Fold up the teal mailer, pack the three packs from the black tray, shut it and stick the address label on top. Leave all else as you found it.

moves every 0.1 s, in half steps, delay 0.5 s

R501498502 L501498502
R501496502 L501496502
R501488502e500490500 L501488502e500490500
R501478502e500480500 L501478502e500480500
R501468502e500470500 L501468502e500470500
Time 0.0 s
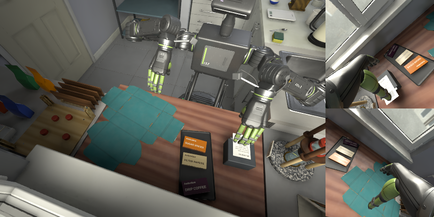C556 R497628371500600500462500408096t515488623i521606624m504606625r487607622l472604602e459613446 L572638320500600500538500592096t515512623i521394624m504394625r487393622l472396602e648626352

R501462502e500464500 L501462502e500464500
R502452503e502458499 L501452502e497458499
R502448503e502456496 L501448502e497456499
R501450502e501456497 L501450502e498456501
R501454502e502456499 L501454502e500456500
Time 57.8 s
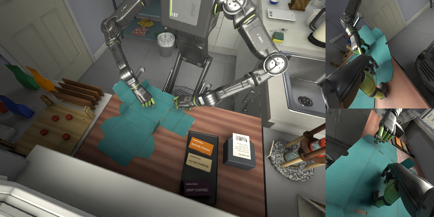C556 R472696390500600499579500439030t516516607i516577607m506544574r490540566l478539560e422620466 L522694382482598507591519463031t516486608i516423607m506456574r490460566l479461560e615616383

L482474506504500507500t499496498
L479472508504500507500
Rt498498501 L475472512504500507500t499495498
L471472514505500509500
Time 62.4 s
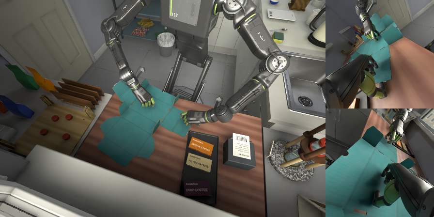C556 R472696389500600499580500439030t516516607i516577607m506544574r490540566l478539560e422620466 L532694356482598505594519471030t516484607i516423607m506456574r490460566l479461560e615615381

L487476505503500505500t501497498
L486474508503500505500
L483470510504500507500t501496498
L479468512504500507500t501496498
L476468514502500508500
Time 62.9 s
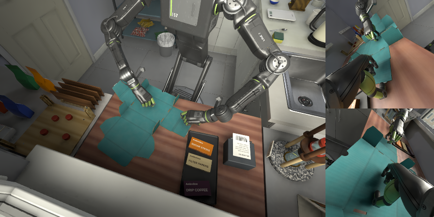C556 R472696389500600499580500439030t516516607i516577607m506544574r490540566l478539560e422620466 L532692357480598506593520471031t516486608i516423607m506456574r490460566l479461560e616614382

L471468517503500510500t501495498
L467468519505500509500
Rt497499502 L462472522505500509500
L469480518505500509500
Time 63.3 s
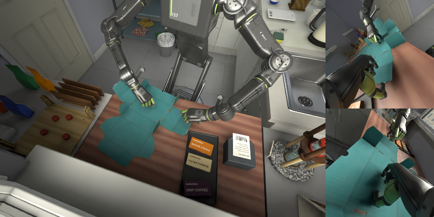C556 R472696389500600499580500439030t516516607i516577607m506544574r490540566l478539560e422620467 L531687357477597507593524471031t515486608i516423607m506456574r490460566l479461560e618612382

L509506492504500511500t500499499
L550536466505500513500
L551562465504500511500t500502500e495530515
Rt497497502i500501500 L527570482502500508500t500503501
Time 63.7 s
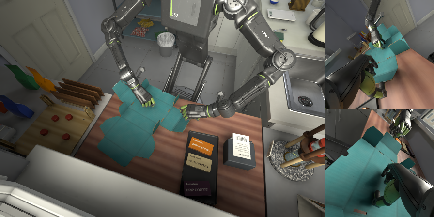C556 R472696390500600499580500439029t516516607i516577607m506544574r490540566l478539560e422620467 L527678360472596508591530472027t516482606i516423607m506456574r490460566l479461560e619611382

Rt497496503 L490548506502500503500
L462512522502500503500
L458472523503500512500
L467446519506500522500t500501500
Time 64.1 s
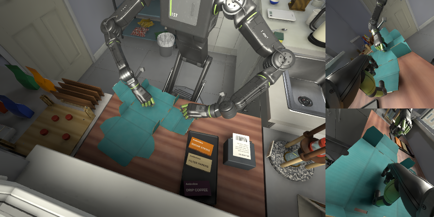C556 R471696390500600499579500439028t516517607i516577607m506544574r490540566l478539560e422620467 L533684356464592511588538472026t516481606i516423607m506456574r490460566l479461560e619615385

L467430519507500524500e516504516
L458422523508500521500e512510516
L444424523505502513500t499500500
L429430521502506503500
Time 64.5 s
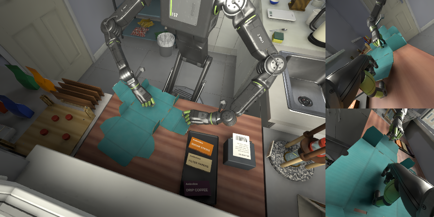C556 R472696390500600499579500439029t516516607i516578607m506544574r490540566l478539560e422620467 L529689359460591513586542473028t516483607i516423607m506456574r490460566l479461560e616620386

L416442524497508490500
L408458529492508479500
L404476531490506476500
L407490531490506476500e422480451
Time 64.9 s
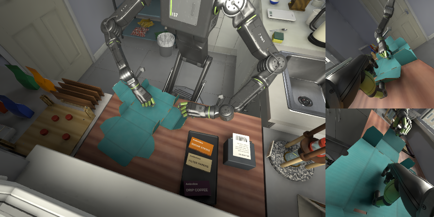C556 R472696389500600499579500439030t516516607i516578607m506544574r490540566l478539560e422620466 L521674364446582517578557475029t516484607i516423607m506456574r490460566l479461560e619621388

L416502526491506477500e418480455
L431506517492506479500
L456488512494506482500
L479464508494504485500
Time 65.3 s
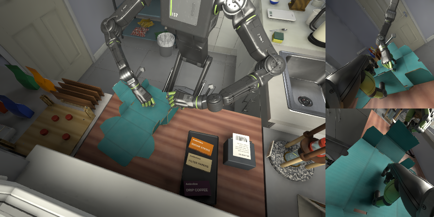C556 R472696390500600499579500439030t516516607i516578607m506544574r490540566l478539560e422620466 L503663370455588517582548469029t516484607i516423607m506456574r490460566l479461560e608617379

L490452506495504487500
L491452505496504489500t501500500
L494472501
L496490500499500498500
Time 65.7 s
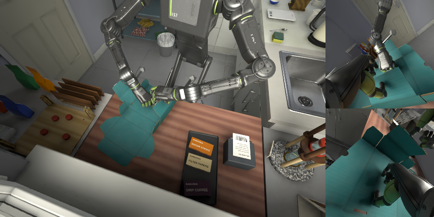C556 R472696389500600499580500439030t516516607i516578607m506544574r490540566l478539560e422620466 L488663375472595512587531462029t516484607i516423607m506456574r490460566l479461560e592613371

L499500498
hold
hold
hold
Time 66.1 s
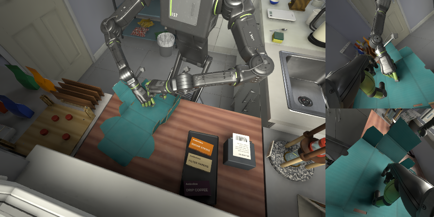C556 R472696389500600499580500439030t516516607i516578607m506544574r490540566l478539560e422620466 L486654376481598509588521458029t516484607i516423607m506456574r490460566l479461560e589607368

L496500498
L495502496
hold
hold
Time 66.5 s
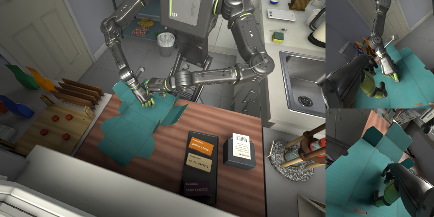C556 R472696389500600499580500439030t516516607i516578607m506544574r490540566l478539560e422620466 L486653376481598509589521458029t516484607i516423607m506456574r490460566l479461560e589607368

hold
R501488502501500497500t496490508i499507511 L513506514501502502500
R502454499502500499500t496483515i499519518 L527514530502502503500
R502454496t498473512i499525513 L543520546503502505500e549504513
R503476498t499482507i501516504 L556524564503502505500
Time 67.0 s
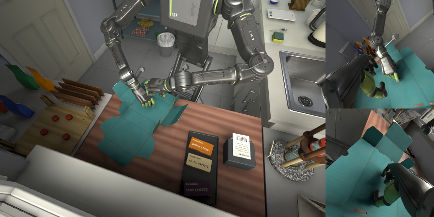C556 R472696389500600499580500439030t516516607i516578607m506544574r490540566l478539560e422620466 L485654376481598509589521459029t516484607i516423607m506456574r490460566l479461560e588607368

R513492483t504491502i501507499 L563528572501502506500
R521496457500500500500t503498501 L563530572504502507500
R531496433501500502500t502499500i500501500 L563530568504502507500
R533498425 L562532566504502507500
